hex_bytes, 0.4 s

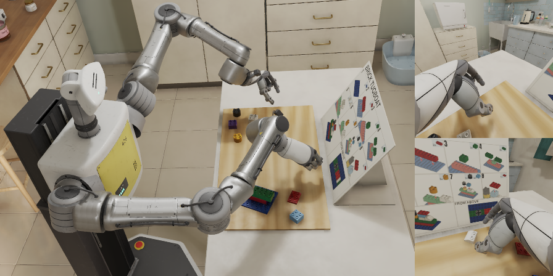R 213 1145 1094, 31 87 40, 79 0 -61, 33, tips 13 17 134, 16 85 135, 7 47 80, -11 44 71. L 133 1115 1418, 50 84 -20, -38 0 -93, 33, tips 13 -17 133, 16 -85 136, 7 -47 80, -11 -44 71. Camera 1216, -8 68 73, 99 11 0

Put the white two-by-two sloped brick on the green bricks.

8258078A9800800800B3380081D7FC8007E4800800800800800800800800800800800800800AEA800800800800800800800800800800800800
